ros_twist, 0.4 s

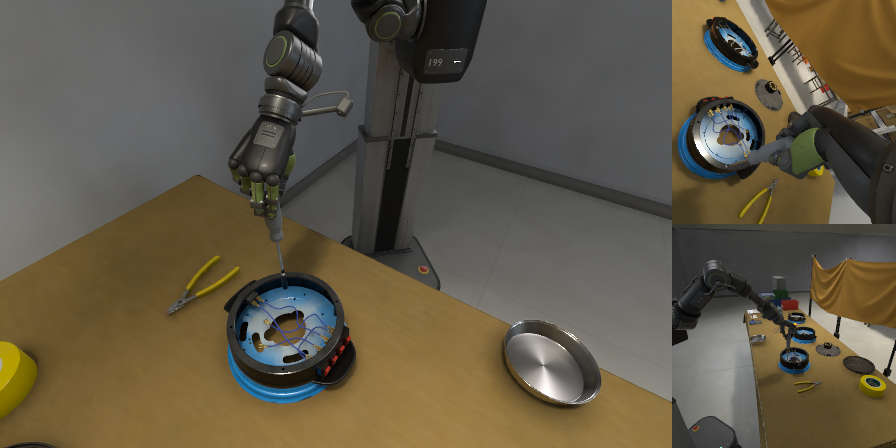R 488 -451 259, -2 -14 -99, 90 -43 4, 18, tips 18 32 113, 25 65 113, 9 66 114, -12 41 61, -26 46 51. Camera 909 -435 579, -73 16 -66, 20 98 2

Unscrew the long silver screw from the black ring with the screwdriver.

twist: {linear: {x: 0.000, y: 0.000, z: 0.020}, angular: {x: 0.01, y: 0.00, z: -0.54}}
gripper: {position: 0.003}
thumb: {thumb_x: 0.000, thumb_y: 0.000, thumb_z: 0.000}
index: {index_x: 0.000, index_y: 0.000, index_z: 0.000}
middle: {middle_x: 0.000, middle_y: 0.000, middle_z: 0.000}
ring: {ring_x: 0.000, ring_y: 0.000, ring_z: 0.000}
little: {little_x: 0.000, little_y: 0.000, little_z: 0.000}
